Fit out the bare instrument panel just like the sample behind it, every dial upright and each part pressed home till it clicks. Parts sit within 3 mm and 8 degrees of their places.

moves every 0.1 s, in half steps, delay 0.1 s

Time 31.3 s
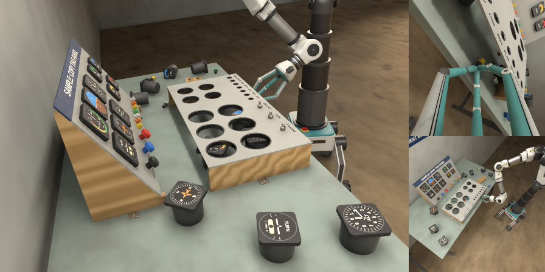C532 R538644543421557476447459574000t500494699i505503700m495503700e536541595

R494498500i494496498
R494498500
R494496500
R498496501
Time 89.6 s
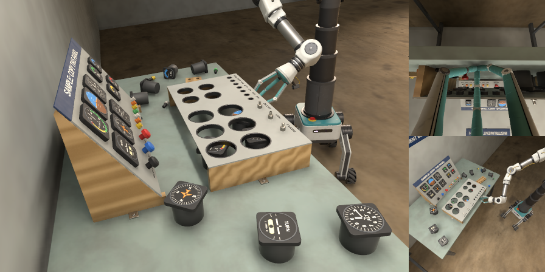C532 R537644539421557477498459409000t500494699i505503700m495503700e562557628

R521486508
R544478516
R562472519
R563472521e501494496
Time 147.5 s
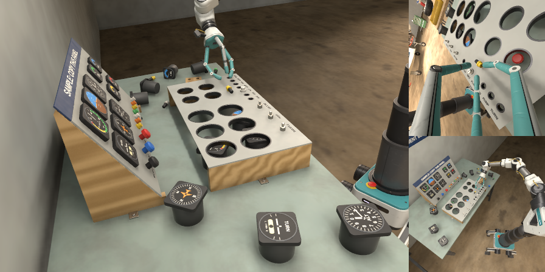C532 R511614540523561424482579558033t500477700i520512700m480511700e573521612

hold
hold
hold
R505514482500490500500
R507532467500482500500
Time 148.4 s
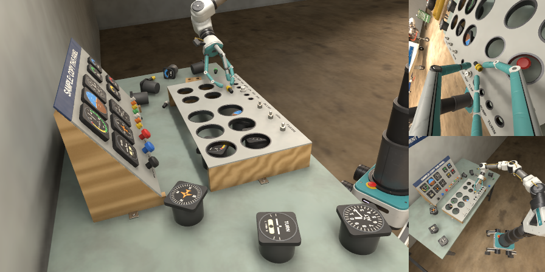C532 R513620534529560426478580556033t500477700i520512700m480511700e570528603

R507518494
R505512496
Ri500502500m500502500
hold
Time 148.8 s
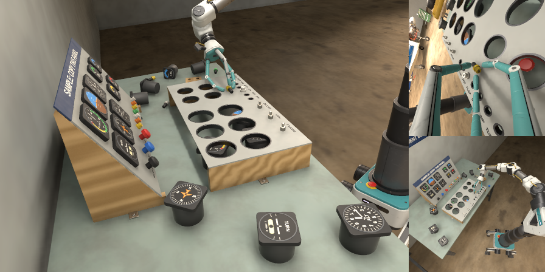C532 R513623533529560426478580556031t500477700i520509699m480508699e570530602

Ri501504501m499505501
Rt500504500i497502501m503502501
Rt500506500i496501501m505501501
Rt500506499i495500500m505500500
Rt500506500i495500500m506500500
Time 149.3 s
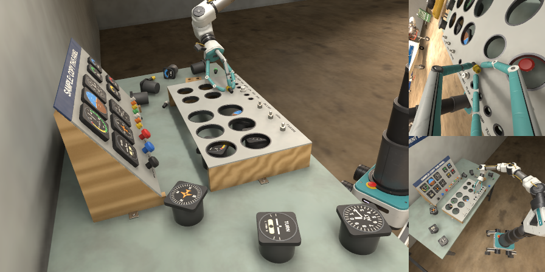C532 R513623533529560426478580556023t500482700i517507699m484507699e570530602

Rt500505500i495500500m505500500
Rt500499500i496500500m505500500
Ri496499500m500501500
Rt500508498i493497498m507497498
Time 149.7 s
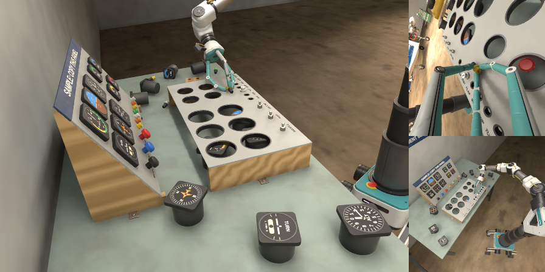C532 R513624533529560426478580556017t500483700i512506699m488506699e570531602

Rt500516495i487494494m514493494
Rt500520493i481490491m521490491
hold
Rt500517494m520489491
Rt500516495i481489492
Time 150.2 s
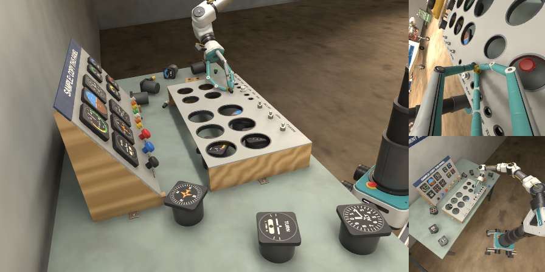C532 R513623533529560425478580556012t500487699i511506699m489505699e570531602

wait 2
R504474507500494508500
R505452509501490516500
R506444507499482525500
R512454497499478534500
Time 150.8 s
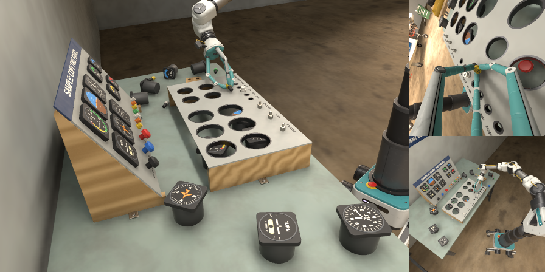C532 R513619534529562427470578554012t500487699i511506699m489506699e571527607

R515472487497472540500
R518482482496468545500
R523488479496462551500
R526488476499458559500
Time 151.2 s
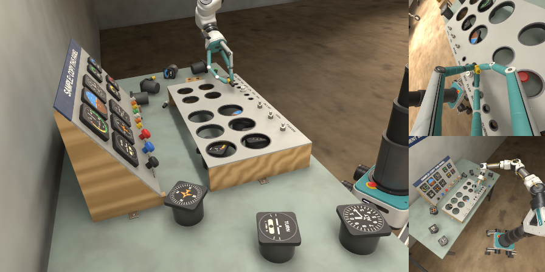C532 R515616532526567430444569546012t500487699i511506699m489506699e573522612

R528488473498454563500
R527488471498452563500t500514495i480489491m520488491
R526490474500454556500
R523492479500460550500
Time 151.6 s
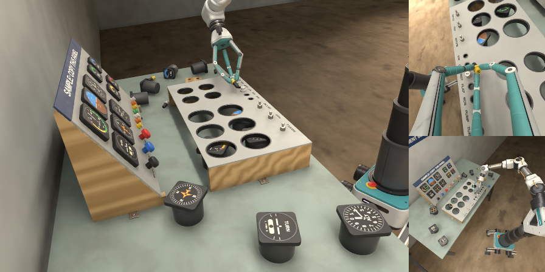C532 R519615528518574435414544526012t500487699i511506699m489506699e576518618

R521492479502462543500
R522492481502462543500
R523492479503456547500
R526492476505450551500
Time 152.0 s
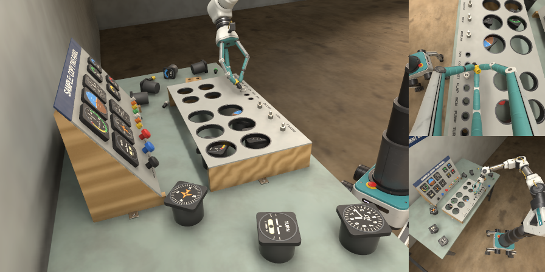C532 R521615525513579440402520506012t500487699i511506699m489506699e578516620

R528492473507448552500
R526490474508448550500
R522492477507454544500
R521492479507458538500
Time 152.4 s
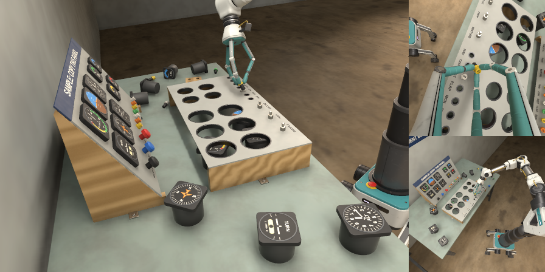C532 R524614522507584446403493477012t500487699i511506699m489506699e579515622

R521492479509456537500
R522492477510452541500
R526492474514444546500
R528492473514440548500t500514496i480488491m521488490
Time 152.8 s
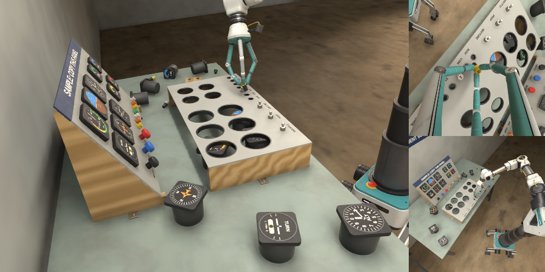C532 R527614519501587451416474452012t500487699i511506699m489506699e579515622

R527492471516438547500
R527492471517438545500
R526494474516444541500e490502486
R523496479516452535500e493502492
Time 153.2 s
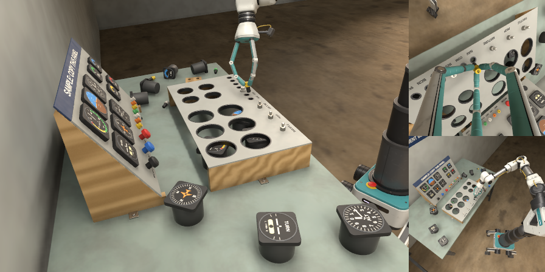C532 R531614515494591459446462425012t500487699i511505699m489505698e578517621

R518502482512460528500
R517512487511468522500
R512514490506478515500
R508510493505486509500
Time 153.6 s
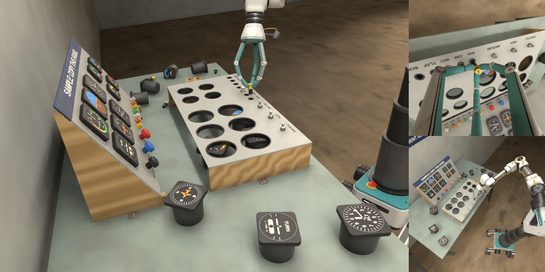C532 R532615513489592463467461414012t500487699i511505699m489505698e577518619

hold
hold
hold
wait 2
R502510499502500499500t500518494i475488489m524487489
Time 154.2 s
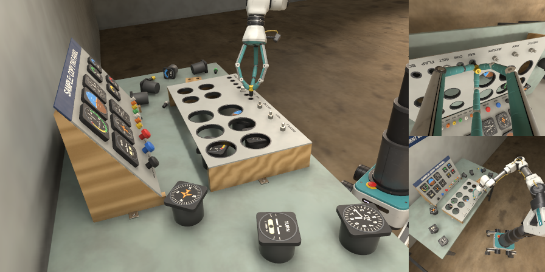C532 R533616512488592463471462412012t500487699i511505699m489505698e577518618

R500522500504498499500t500519493i474487488m525486488
R500532500506498498500
R500534500
R502536499
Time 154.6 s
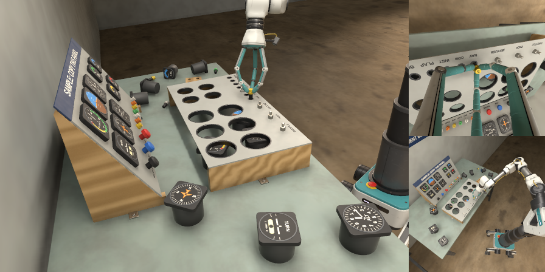C532 R532620512489593465471464411012t500487699i511506699m489505698e575520616

R502538501
R504540501
R504538501t500520493i476487489m524487489
R504538499
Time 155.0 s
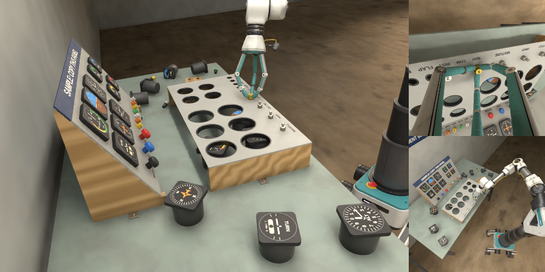C532 R532624513489593466471464411011t500491697i511508699m489508699e575522615

R501534496
R500522494
R500510494
R500498494
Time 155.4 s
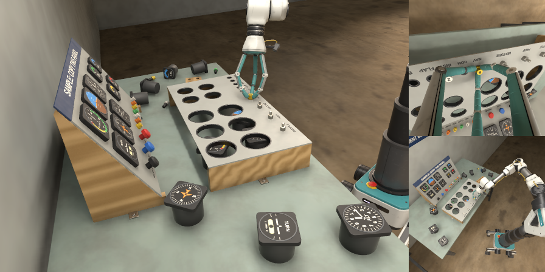C532 R532624513489593465471464411011t500492696i511509699m490509699e575522615

R503490495
R503488495
hold
hold
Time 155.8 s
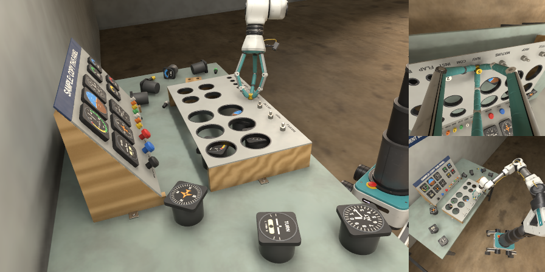C532 R532624513490593466471464411011t500489698i512507699m490507699e575522615

Rt500519492i476487489m523486489
hold
hold
Rt500509497i488493496m512493496
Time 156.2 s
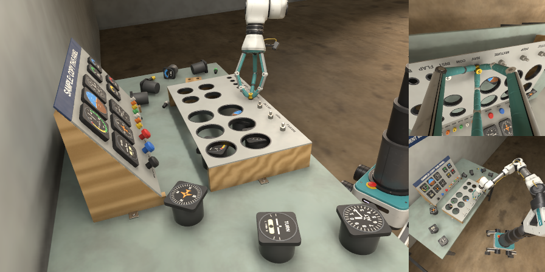C532 R532623513489593466471464411011t500490698i511507699m490507699e575522616

Rt500500501i500499500m500499500
Rt500499500i501500500m499500500
Rt500499500i501501500m499501500
Rt500499499i501501499m499501499
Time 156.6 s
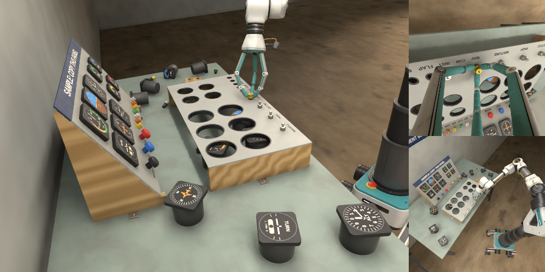C532 R532623513489593466471464411016t500487699i513508699m487508699e575522616

Rt500498499i502501499m498501499
Rt500496500i503502500m497502500
Ri502501500
Rt500497501
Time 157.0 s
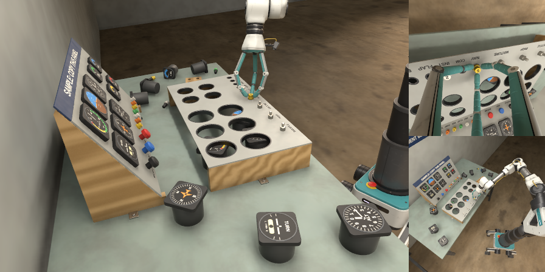C532 R532623512489593466471464411023t500483698i516510699m485510699e575522616

R502494501t500498501i501500501m498500501
R502490499506500498500t500498501
R501484496517500495500t500498501m499500500
R501480489531500491500
R497474484542500488500
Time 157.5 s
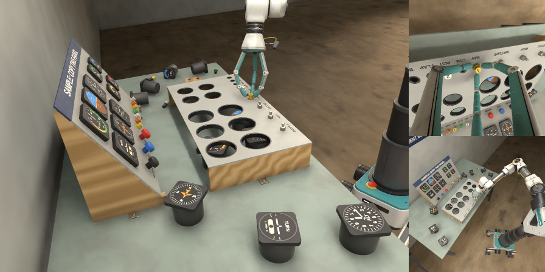C532 R532622513491595470471469410026t500481700i517510700m483510700e573523612

R499474484546500486500
R500474485544500487500e458512408
R502480491535500490500t500505500i495497500m504498500
R503486495521500494500
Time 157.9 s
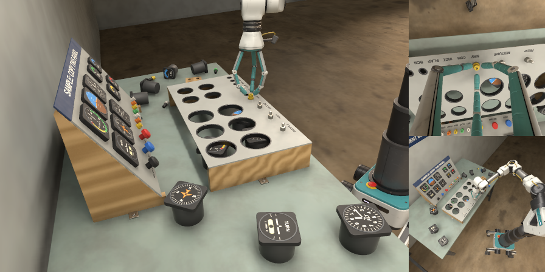C532 R532619512498600494469493405026t500481700i517509700m483510699e567525598

Rt500505500i495497500m504498500
Rt500505500i495497500m504498500
R502496501t500505500i495497500m504498500
Rt500505500i495497500m504497500
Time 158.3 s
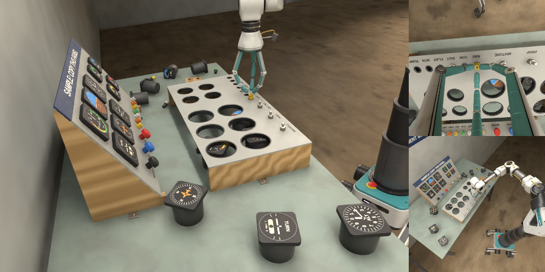C532 R532618512500600500469500405011t500488700i510505700m489507699e566525596

Rt500505500i495497500m504497500
Rt500505500i495497500m504497500
Rt500505500m504498500
Rm504498500
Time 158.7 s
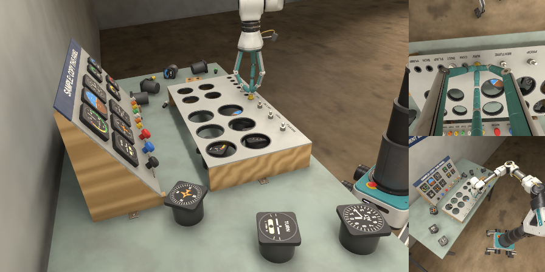C532 R532618512500600500469500405000t500494700i505503701m493504700e566525596

R504506499t500504499i495497498m503498499
R504518499t500507497i492495496m506496497
R504532501
R502540501
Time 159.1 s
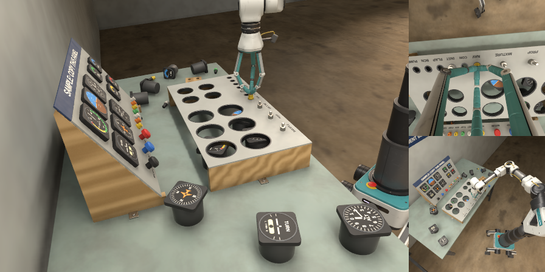C532 R532620512500600500469500405000t500495700i504503700m494503700e566526595

R502538501t500506498
Rt500513496i484490494m515492494
R502526501t500520492i475485488m524487489
R502510501t500523491i472484486m526485487
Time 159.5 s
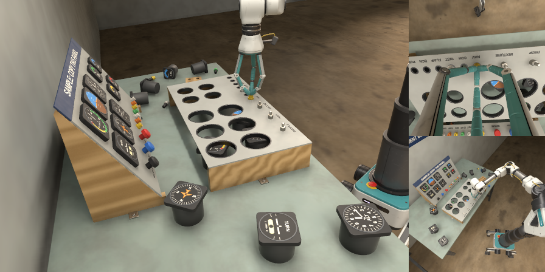C532 R532620512499600500469499405000t500495699i504503699m496503699e566527595

R502502501t500522491
R502500501
hold
hold
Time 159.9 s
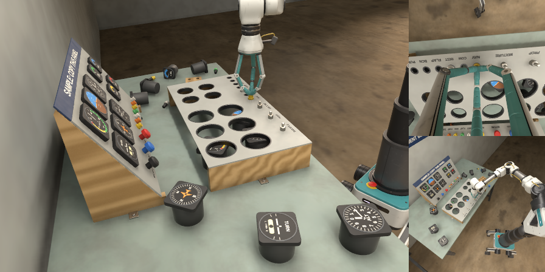C532 R532620512500600500469500405000t500496699i504503699m496503699e566527595

hold
R502474501
R502450501t500520492i474484487m524486488
R502430501t500497501i495496498m504498499
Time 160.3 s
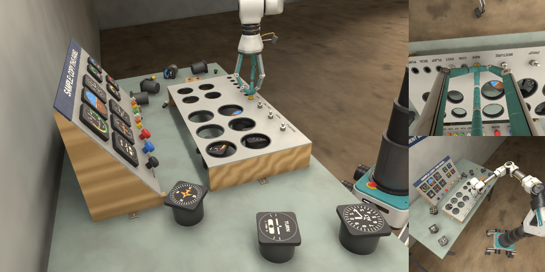C532 R532618512500600500469500405000t500496699i503503699m496503699e566526596

R504432501t500452506i538521506m462522506
R504450501t500430503i564536502m436537502
R504472499t500436498i564537498m438536498
Rt500466495i535520494
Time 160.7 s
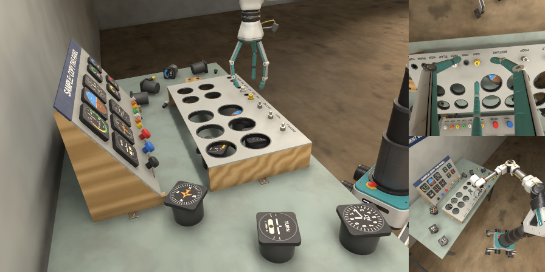C532 R532609512500600500469500405133t500427703i563536703m437537703e566523597

hold
hold
hold
B499503498
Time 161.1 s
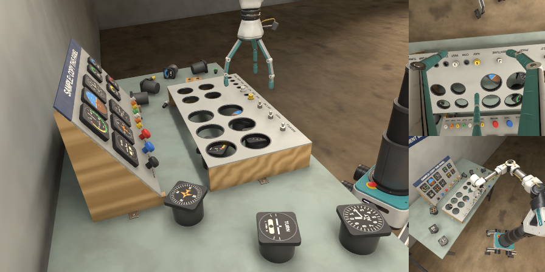C532 R532609512500600500469500405159t500414700i574543700m426543700e566523597

B498511494
B497524487
B496538479
B495549473
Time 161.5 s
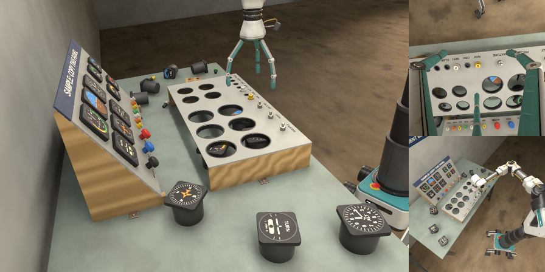C532 R537610513500600500466500406159t500414700i575543700m426543700e575523595

B494557469
B494562466
B493564465
B493563465
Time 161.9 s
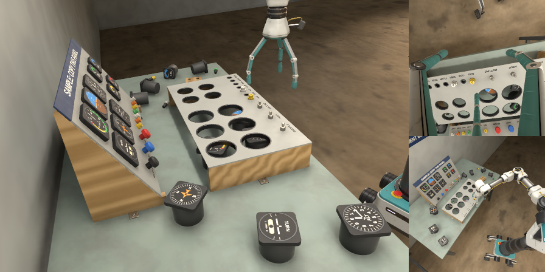C532 R557608508500600500457500410159t500414700i575543700m426543700e601523588

B494559466
B495554469
B495546474
B496536480
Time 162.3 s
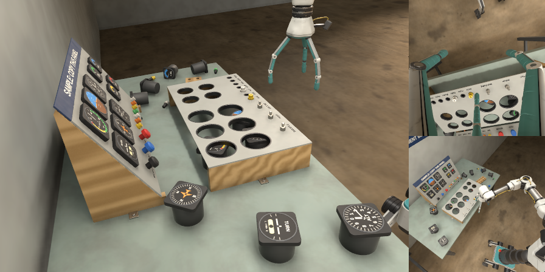C532 R573609504500600500449500414159t500414700i575543700m426543700e624523580

B497524486
B499511493
hold
hold
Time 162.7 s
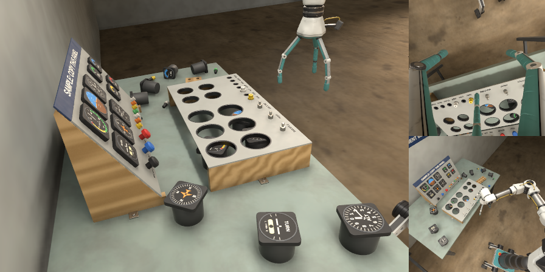C532 R577608503500600500446500416159t500414700i575543700m426543700e631523578

hold
hold
hold
hold
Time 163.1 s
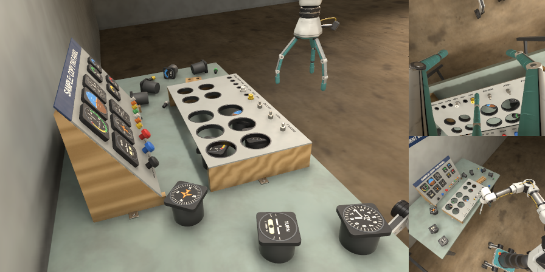C532 R576609505500600500446500416159t500414700i575543700m426543700e630523578

hold
hold
hold
hold
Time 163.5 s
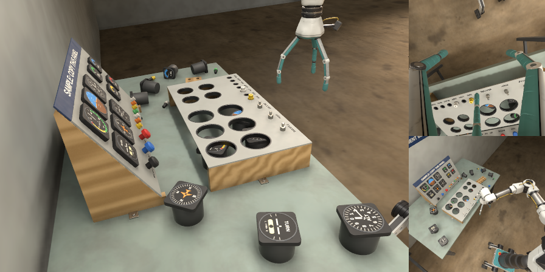C532 R577609504500600500446500416159t500414700i575543700m426543700e630523578

R497502518505486511500
R491508534513470521500
R485514555518454532500
R482516566524444539500
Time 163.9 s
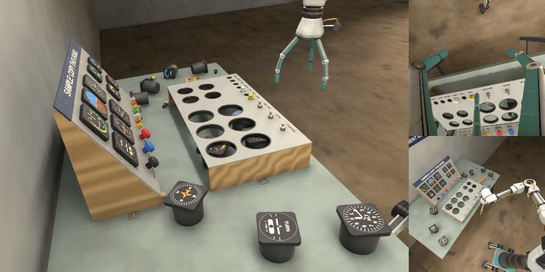C532 R574610509490599504458500409159t500414700i575543700m426543700e632523581

R478518573528440544500
R478520575529438543500
R478520573531440543500
R479518569532444538500
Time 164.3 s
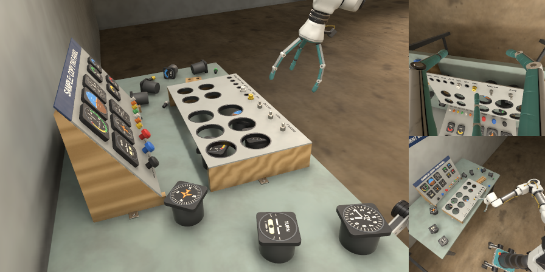C532 R568613522464593512489509401159t500414700i575543700m426543700e639522589

R482516559531454535500
R484514551529460529500
R484516551531462528500
R480518560538460530500
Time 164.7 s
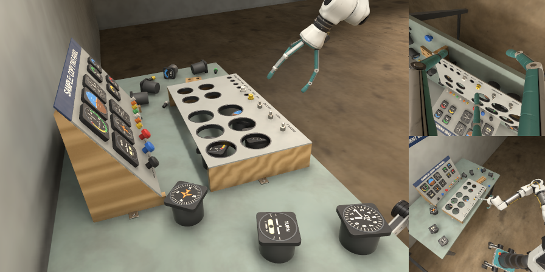C532 R563616531445582516511526404159t500414700i575543700m426543700e644522594

R480522566545458533500
R479522569550458535500
R479520564547462532500
R481518556544468529500
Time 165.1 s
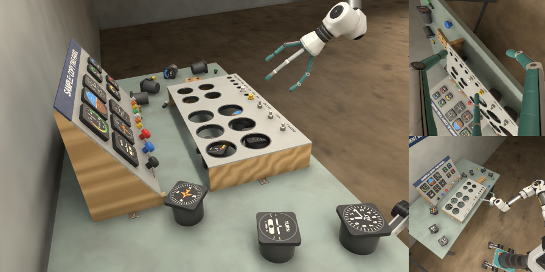C532 R558619543428566520524552418159t500414700i575543700m426543700e648524596

R482516551543472525500
R482518553545474526500
R476520561552474528500e495524489
R475524570560474533500
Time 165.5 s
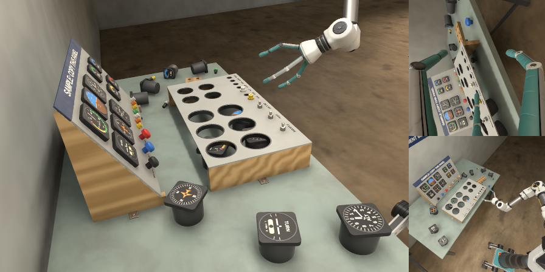C532 R554621552416549523526574438159t500414700i575543700m426543700e648527596

R471526573566476533500
R470526574568478534500
R472522567563482529500
R474518560556486527500
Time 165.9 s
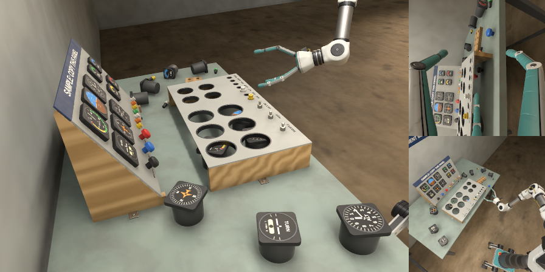C532 R547624564406523525516595473159t500414700i575543700m426543700e646534591

R473514550546490522500
R471510542536492516500
R475506528524496512500
R484502517
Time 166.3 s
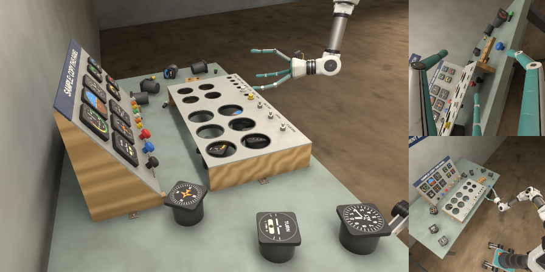C532 R542625571403507523507600496159t500414700i575543700m426543700e645541587

R494500508
R499498502502500501500
hold
hold
